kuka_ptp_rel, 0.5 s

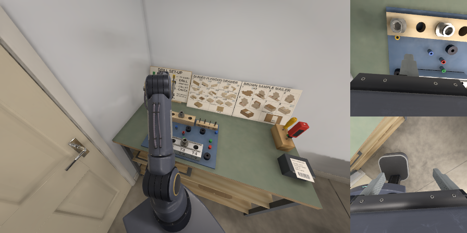R joints 9 4 14 94 -21 85 8, 391 -278 1197, 0 0 -100, 0 -100 0, 110. L joints 38 30 -22 64 0 71 -21, 358 647 1043, 0 0 -100, 57 -82 -1, 0. Torso joints 581. Base. Head 54 45. Camera 20 66 1597, 42 57 -71, 80 -59 0

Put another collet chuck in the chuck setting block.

L: PTP_REL {A1 2.46, A2 4.22, A3 0.47, A4 -7.24, A5 1.46, A6 2.90, A7 -0.71}
L: GRIP(40.0)
